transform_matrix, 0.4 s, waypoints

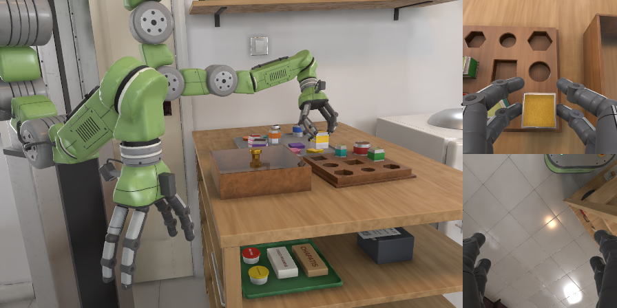R 451 -266 927, 0 0 -100, -1 100 0, 126, tips 18 -74 147, 18 74 147, -18 74 147, -18 -74 147. L 494 484 967, 39 -42 -82, -73 -68 0, 38, tips 18 27 147, 18 -27 146, -18 -28 147, -18 27 146. Base. Camera 830 -648 1226, -49 83 -27, 87 50 -4
right matrix: -1.000 -0.009 -0.001 0.451 -0.009 1.000 -0.004 -0.266 0.001 -0.004 -1.000 0.927; gripper: 0.126; thumb: 0.018 -0.074 0.147; index: 0.018 0.074 0.147; middle: -0.018 0.074 0.147; ring: -0.018 -0.074 0.147
left matrix: 0.558 -0.733 0.388 0.494 -0.601 -0.680 -0.420 0.484 0.572 0.001 -0.820 0.967; gripper: 0.038; thumb: 0.018 0.027 0.147; index: 0.018 -0.027 0.146; middle: -0.018 -0.028 0.147; ring: -0.018 0.027 0.146
base: 0.000 0.000 0.000

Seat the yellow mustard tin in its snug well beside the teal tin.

right matrix: -1.000 0.000 -0.001 0.451 0.000 1.000 0.000 -0.265 0.001 0.000 -1.000 0.927
left matrix: 0.557 -0.735 0.387 0.495 -0.602 -0.678 -0.422 0.482 0.573 0.002 -0.820 0.933; gripper: 0.037; index: 0.018 -0.026 0.146; middle: -0.018 -0.020 0.146; ring: -0.018 0.021 0.145
